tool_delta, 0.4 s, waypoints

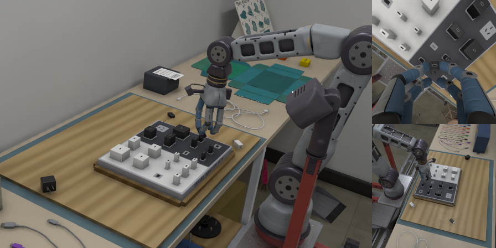R 138 652 1285, -6 100 1, -27 -3 96, 16, tips 18 -15 146, 18 18 147, -18 13 145, -18 -12 146. Base. Camera 789, 5 45 89, 99 -11 0

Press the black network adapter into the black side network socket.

R447526519489518568485t500503499i499497499m500500500r500500499 B500500500
